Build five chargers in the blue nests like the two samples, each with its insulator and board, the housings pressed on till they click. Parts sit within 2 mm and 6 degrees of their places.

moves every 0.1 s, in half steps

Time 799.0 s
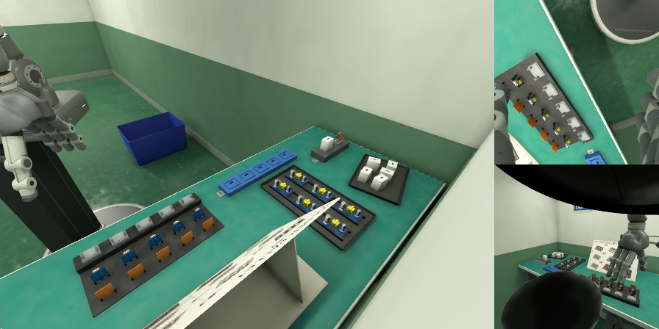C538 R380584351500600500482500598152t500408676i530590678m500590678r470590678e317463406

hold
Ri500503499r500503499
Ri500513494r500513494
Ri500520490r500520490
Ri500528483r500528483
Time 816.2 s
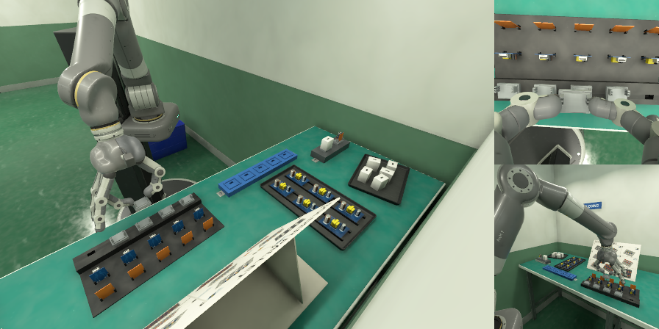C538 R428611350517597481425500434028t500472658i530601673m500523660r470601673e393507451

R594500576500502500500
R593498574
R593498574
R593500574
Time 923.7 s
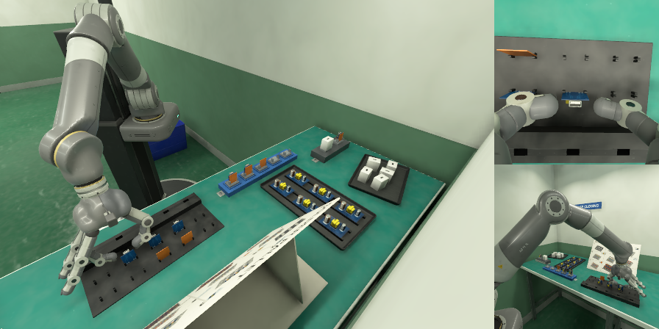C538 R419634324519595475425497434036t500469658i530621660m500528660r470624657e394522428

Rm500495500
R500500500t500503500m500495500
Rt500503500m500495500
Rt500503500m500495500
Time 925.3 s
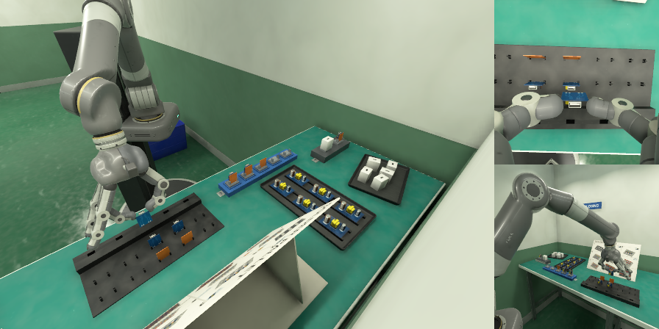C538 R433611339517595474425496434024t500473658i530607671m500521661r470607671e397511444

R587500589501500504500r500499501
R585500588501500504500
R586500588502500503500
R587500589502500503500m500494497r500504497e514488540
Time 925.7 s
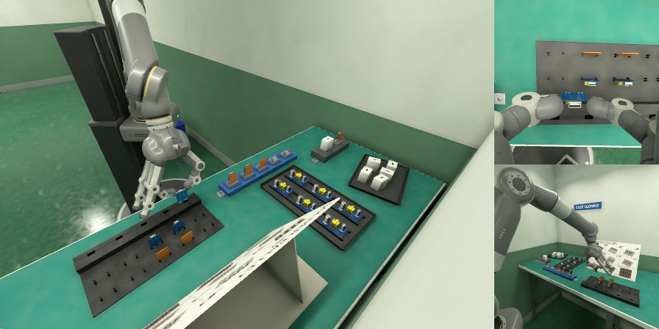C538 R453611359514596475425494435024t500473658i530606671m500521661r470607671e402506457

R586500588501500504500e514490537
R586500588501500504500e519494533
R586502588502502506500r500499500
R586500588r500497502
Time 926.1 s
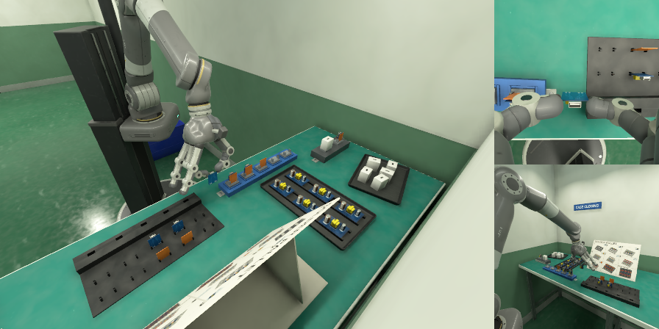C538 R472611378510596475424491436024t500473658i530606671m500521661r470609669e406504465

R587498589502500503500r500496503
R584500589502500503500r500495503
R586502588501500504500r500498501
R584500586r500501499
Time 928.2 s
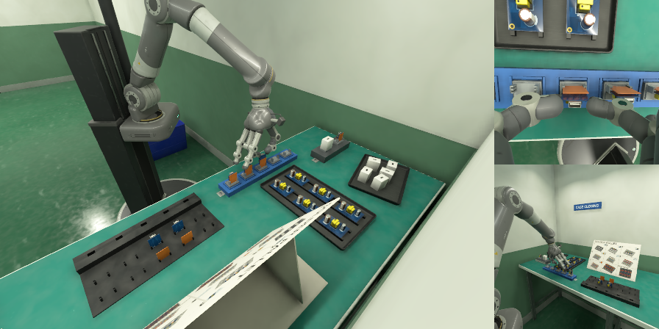C538 R510623418506597477423490437024t500473658i530606671m500521661r470600674e427511474

Re499500493
R501502502
R501504502
R501504502
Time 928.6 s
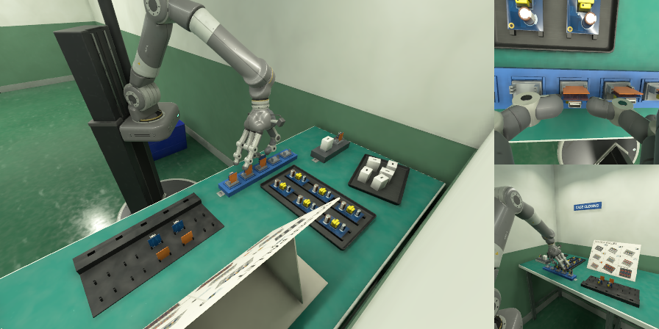C538 R510624418506597477423490437024t500473658i530606671m500521661r470600674e427511473

R500502500
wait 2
R500500500
hold
R500502500
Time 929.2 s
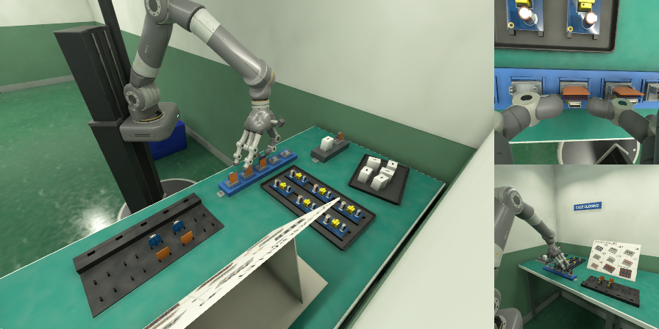C538 R510625418506597477423490437024t500473658i530606671m500521661r470600674e427511473

R498506497505500496500
R495508497508500491500
R495508497508500491500
R497506500505500493500
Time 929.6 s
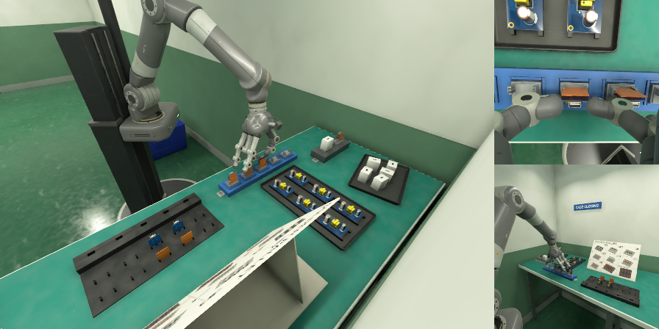C538 R509626417511598482423497437024t500473658i530606671m500521661r470600674e425511471

hold
hold
hold
Rt500502499i500503498m500495497
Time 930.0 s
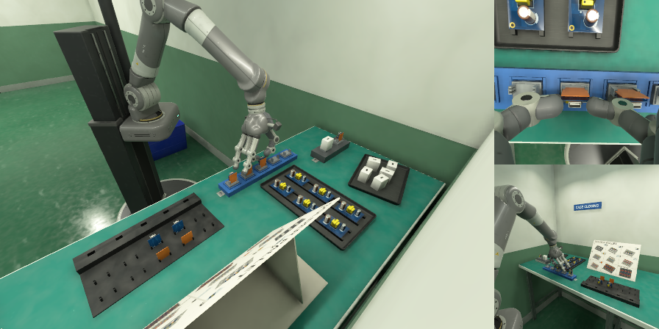C538 R509627417512598482423498437024t500473658i530606671m500521661r470600674e425511470

R500498500t500501500i500501499m500498499
Rt500499500i500501500m500501500
Rt500498500m500503500
Rt500496500i500502499m500504500
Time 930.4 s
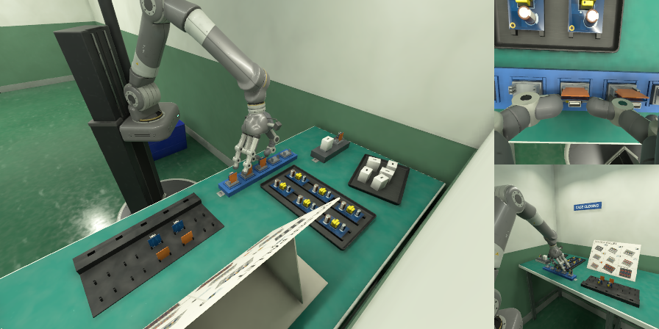C538 R509626417512598482423498437026t500473658i530605672m500522660r470600674e425511471

Rt500498500i500508495m500505500r500509495
Ri500513491r500515491
R500494500t500499500i500513490m500504500r500519488
R499472498t500493500m500509500r500514490
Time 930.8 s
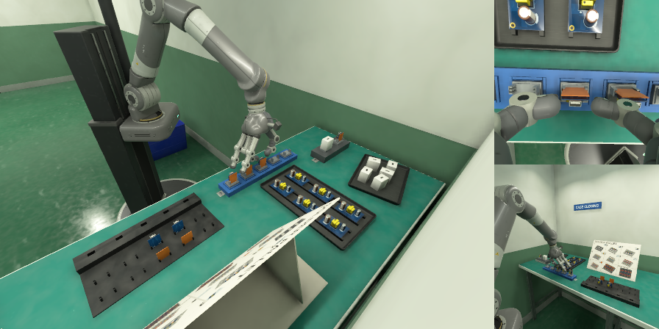C538 R509626417512598482423498437033t500470658i530615665m500526660r470614666e425510471

R496450495i500509493r500510492
R485436481499498498500i500505496
R472436461i500504496r500505496
R450458435497500500500r500505496
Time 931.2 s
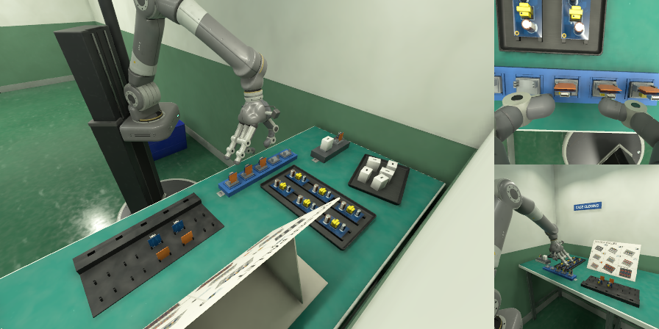C538 R506613413513597482423498436047t500464658i530623659m500534660r470621660e418507472

R436486413496500498500i500502498
R428500404498498497500
R426500401498498497500
R425498403496498498500
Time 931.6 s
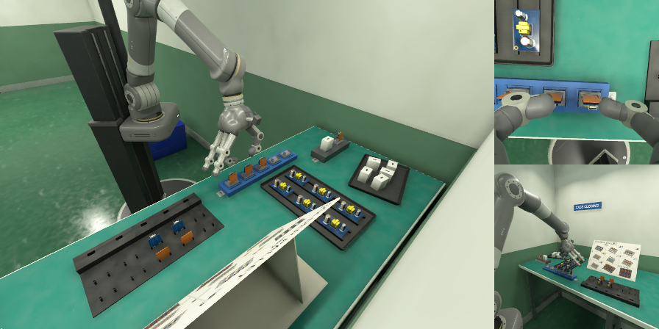C538 R490611392515597480424498435047t500464658i530624657m500534660r470623658e412506467

R427500405495498497500
R425500403495500497500
R426500401495500497500e477506462
R427500402495498497500e476508457
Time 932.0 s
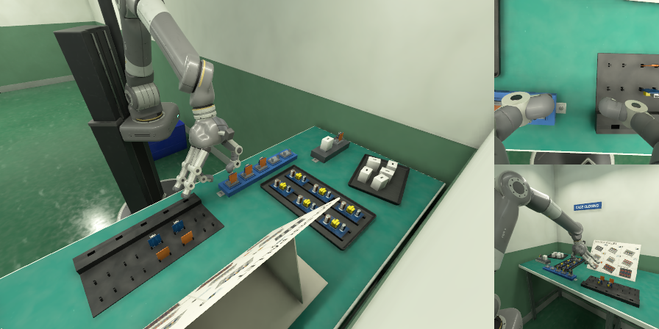C538 R474611370518596476424498435047t500464658i530624657m500534660r470623658e407506460

R427500402495498497500
R427500405495500497500
R427500405495500497500
R427502402495498497500
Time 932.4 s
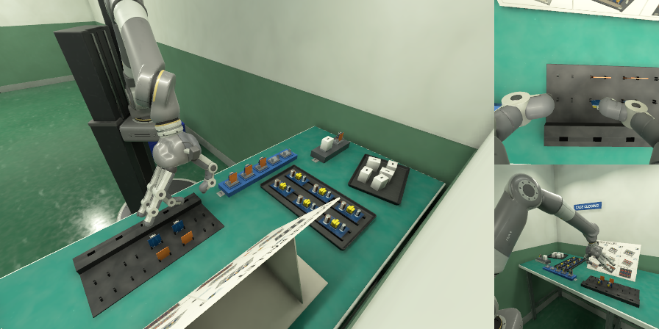C538 R458611349520594473425498434047t500464658i530624657m500534660r470623658e403509450

R428506404495498497500
R434524414
R447544430496500498500
R467560455495500497500
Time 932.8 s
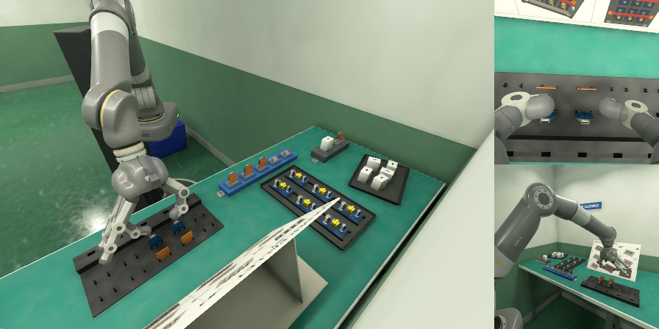C538 R443617329522593472426497433047t500464658i530624657m500535660r470623658e400516437

R484564480
R496556495
R500542500e496512485
R501524502
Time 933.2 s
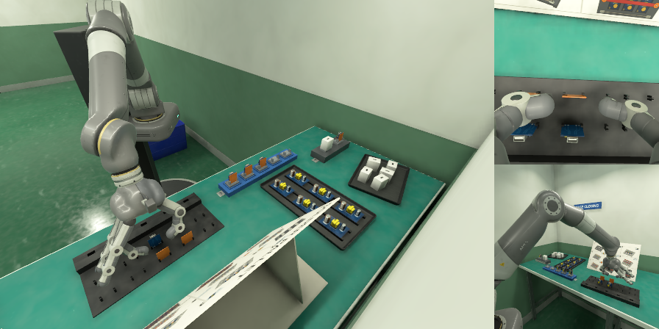C538 R441629326523593470426497433047t500464658i530624657m500535660r470623658e399520431

hold
hold
hold
R500508500t500503500m500496500
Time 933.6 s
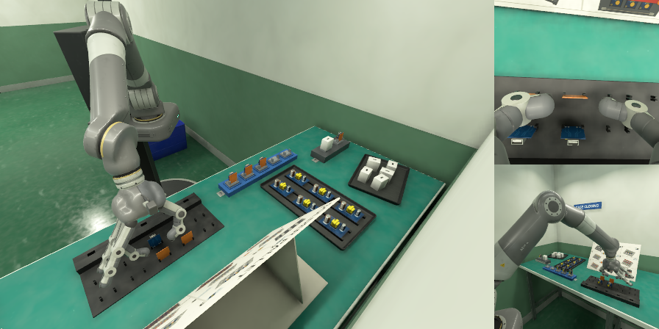C538 R441630327523593470426497433047t500464658i530624657m500535660r470623658e399521431

R502516499t500504500m500495500
R502518499
R502514499t500504500m500495500
R500510500t500506500m500495500
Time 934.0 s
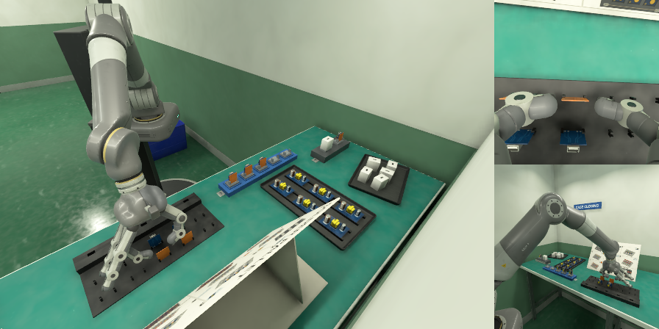C538 R441633326523593470426497433039t500467658i530624657m500529660r470623658e400522430

Rm500495500
Rt500504500m500495500
Rt500503500m500495500
Rt500503500m500495500
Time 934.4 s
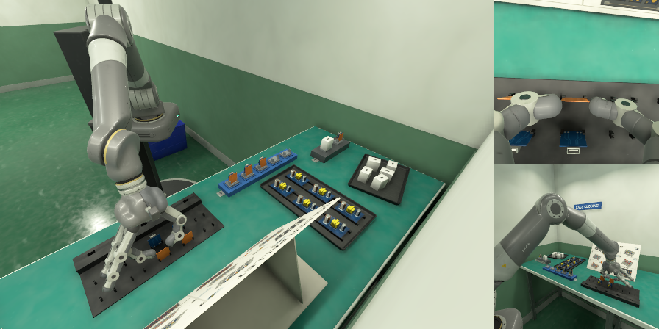C538 R441634326523592470426497433028t500472659i530624657m500523660r470623658e400522430

Rt500503499m500495499
Rt500504499m500495500
Rt500500499i500499501m500497499r500501499
R500496500t500502498i500493506m500494497r500498502
R500474500r500494505
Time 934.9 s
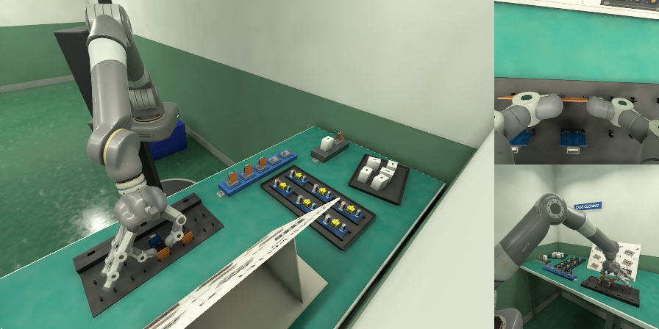C538 R441634326523593470426497433024t500473659i530623658m500521661r470622659e400522430

R501446502t500504498i500492506m500494497r500492506
R505422506i500492506r500493506
R511414514i500492506r500496503
R534428542498500501500i500492505
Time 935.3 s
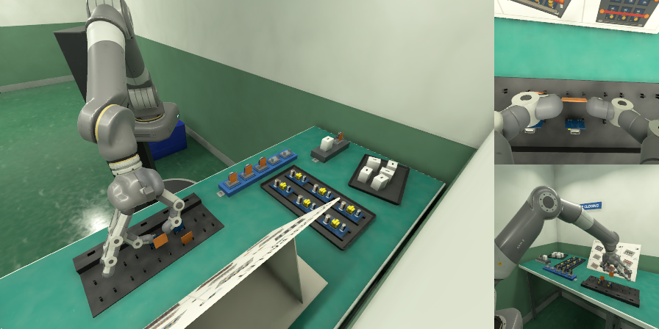C538 R443618328524592470426497433024t500473658i530613666m500520660r470612667e399517436

R557448572i500492505r500499500
R572472591498500501500i500492505r500498501
R578492594498502501500i500492504r500497502
R579502596498502501500r500494503
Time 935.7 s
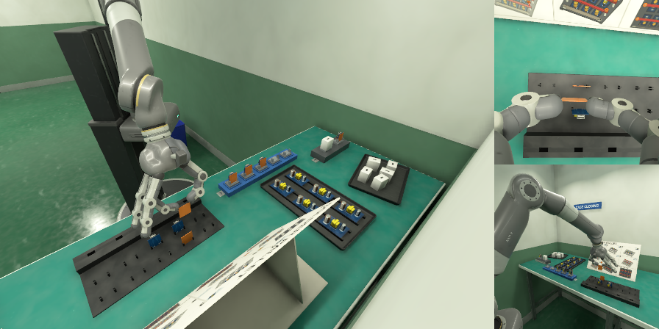C538 R457611346523592468425495434024t500473658i530603672m500520660r470610668e403509451

R580502597498500501500
R579500598498500501500e512482550
R577500597498502501500r500495503
R577500597498502501500
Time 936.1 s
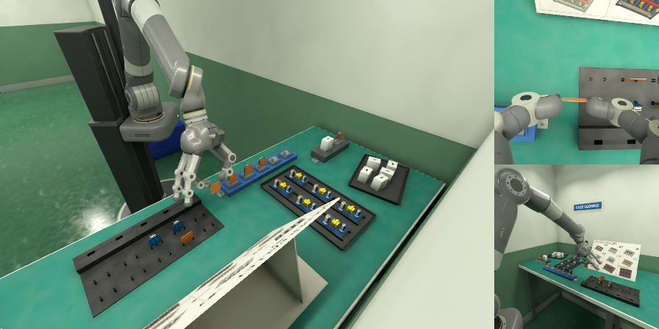C538 R475611368522591466425494435024t500473658i530600673m500520660r470604672e406505463

R580500597496500501500
R580500597
R577500597498500501500
R579500596498502501500
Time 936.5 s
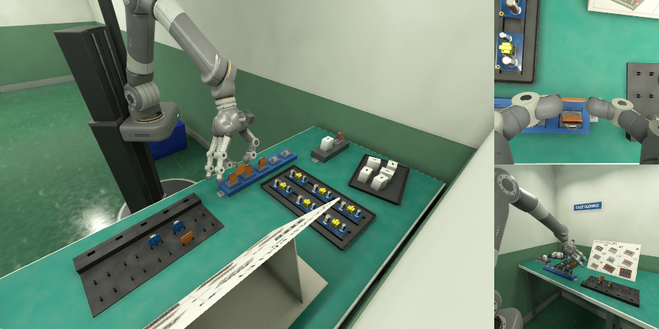C538 R493611389521591463424492435024t500473658i530600673m500520660r470600674e411504472

R580500597498502501500
R579500598
R577502597497500500500
R572504591e534512524
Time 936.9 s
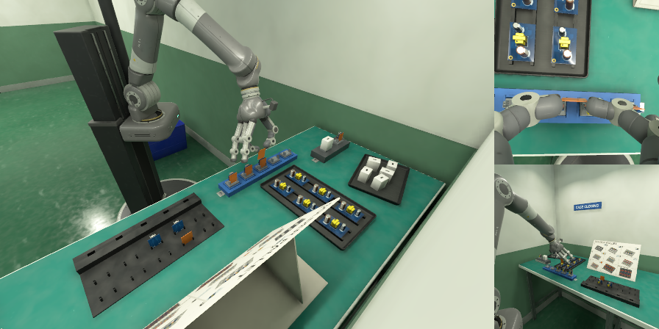C538 R510611411521590461424490436024t500473658i530600673m500520660r470600674e418505480

R569510583498500501500e536514520
R556522568e538518518
R541534552e535518515
R521538527499500498500e526514507
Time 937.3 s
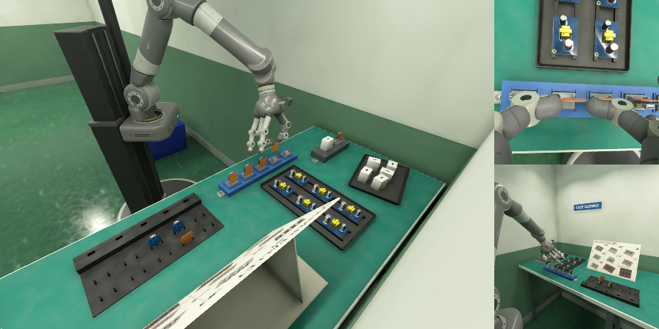C538 R523616427520590461424489436024t500473658i530600673m500520660r470600674e426509484

R506538508
R498524501
R500506500
hold
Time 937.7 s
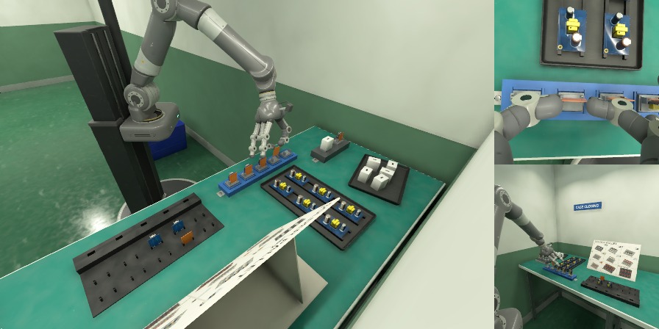C538 R524621428520589460423489437024t500473658i530600673m500520660r470600674e429510484

hold
R500504500499498498500
R500506503498498497500
R501508502
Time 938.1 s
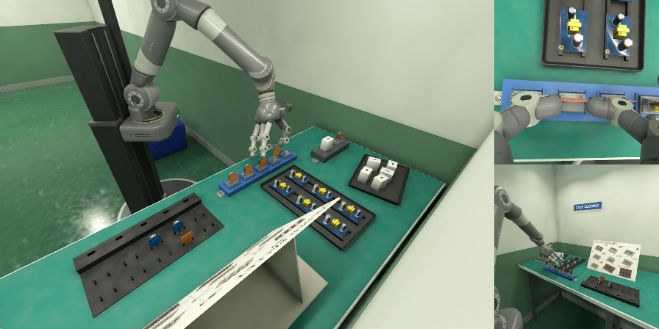C538 R524622428522589459424489436024t500473658i530600673m500520660r470600674e429510485

R500508500
R500506500
R501504502
hold
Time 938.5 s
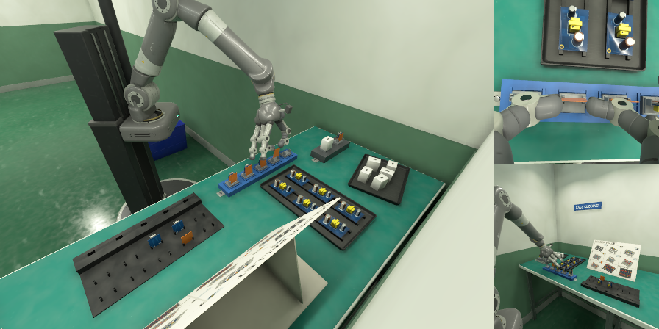C538 R524623428522589459424489436024t500473658i530600673m500520660r470600674e429511485

R501504502
hold
R500504500
hold
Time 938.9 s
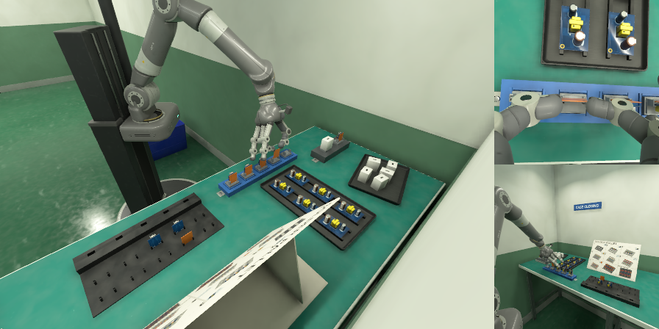C538 R524624428522589459424489436024t500473658i530600673m500520660r470600674e430511485

hold
hold
R497508500503500495500
R495514497508500491500
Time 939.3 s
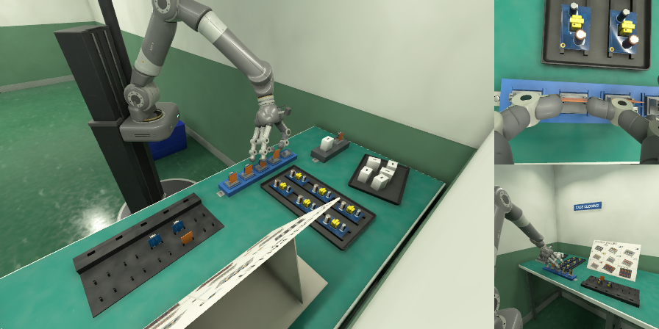C538 R524626428524589461424492436024t500473658i530600673m500520660r470600674e429511484

R495512494507500492500
R498508497503500495500
R500504500
hold
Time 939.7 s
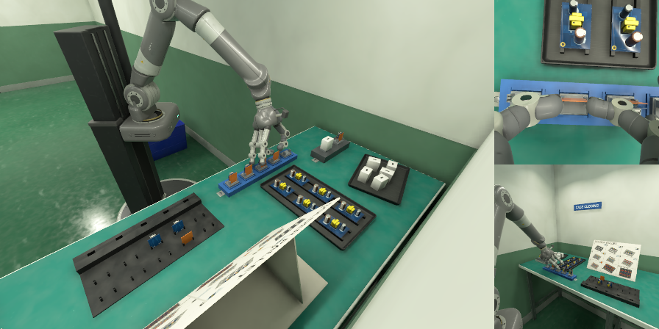C538 R523627428527589463423497436024t500473658i530600673m500521660r470600674e428510483

hold
hold
Rt500502499m500497498
R500498500t500499500m500499500
Rt500498500m500502500
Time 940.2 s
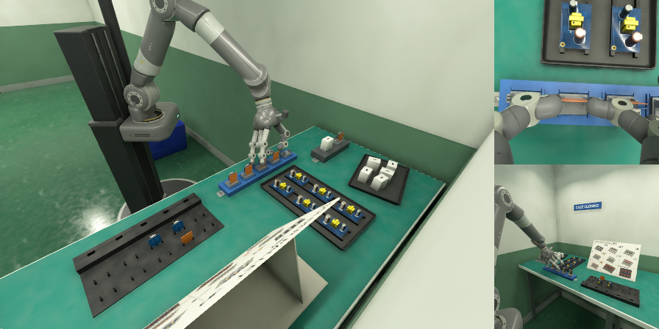C538 R523627428527589463423497436024t500473658i530600673m500521660r470600674e428510483

Rt500497500m500503500
Rt500497500i500505498m500506500r500504498
Rt500499500i500513493r500514491
R500496500t500499500i500518488m500504500r500516490
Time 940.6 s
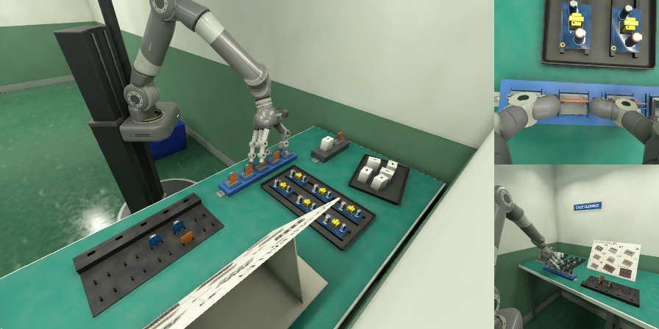C538 R523627428527589463423496436032t500470658i530605671m500525660r470605672e428510483

R500474500t500493500i500516489m500509500r500515489
R496448498i500512491r500512491
R482432484503500500500i500507494r500508493
R466434463i500504497
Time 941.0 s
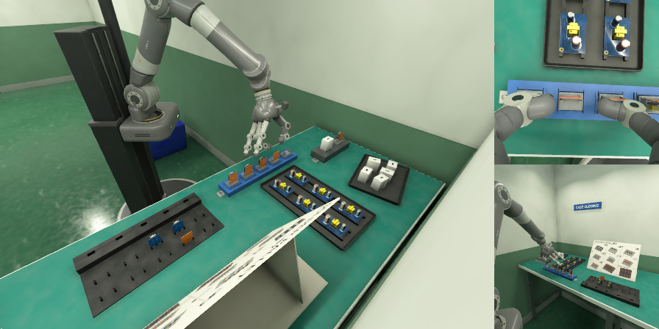C538 R522617426527589464423497436045t500465658i530622659m500533660r470623659e423507483

R441458439501498502500t500499500r500501498
R422484422502498503500r500505496
R414498412r500505496
R413500411504500502500
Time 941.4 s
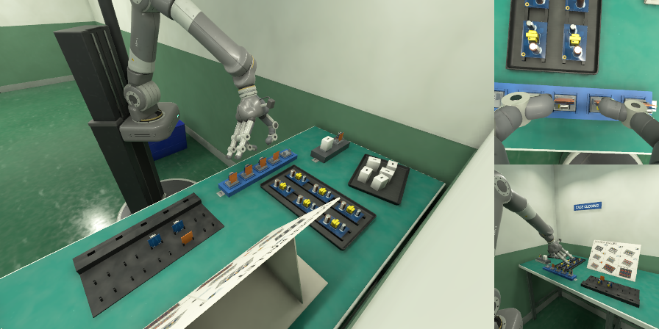C538 R506611410526590465424497435047t500463658i530624657m500534660r470622660e412503478

R412500412504500505500r500503497
R412498412504500505500i500500499
R412500412
R412500412502500503500i500501499
